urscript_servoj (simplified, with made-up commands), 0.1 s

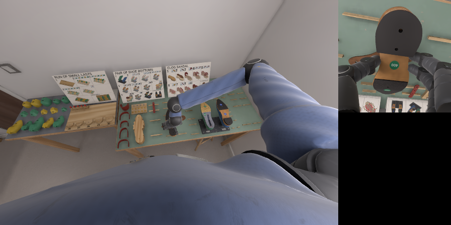R joints 70 24 -116 123 -69 -49 83, 480 -27 84, 26 7 -96, -24 97 1, 55, tips 0 -39 177, 15 37 178, -15 40 178. Torso joints 944. Base. Camera 123 -5 942, 49 0 -87, -1 -100 0
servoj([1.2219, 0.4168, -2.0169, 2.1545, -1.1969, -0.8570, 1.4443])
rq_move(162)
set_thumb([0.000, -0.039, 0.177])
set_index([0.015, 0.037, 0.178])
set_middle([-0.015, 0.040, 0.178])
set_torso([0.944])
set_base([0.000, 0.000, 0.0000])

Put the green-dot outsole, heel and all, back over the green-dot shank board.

servoj([1.2783, 0.4657, -2.0107, 2.2234, -1.2305, -0.8204, 1.4730])
rq_move(187)
set_thumb([0.000, -0.023, 0.173])
set_index([0.015, 0.025, 0.176])
set_middle([-0.015, 0.025, 0.176])
set_base([0.000, 0.000, -0.0006])
